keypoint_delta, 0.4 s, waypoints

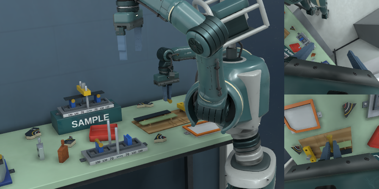R 81 632 1797, 1 100 0, -89 1 -46, 11. L -48 267 1196, 0 100 0, -36 0 -93, 110. Base. Camera 1688, -2 32 95, 100 6 0

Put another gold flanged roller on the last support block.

R399497393488501493507501504 L500500500 B500500500
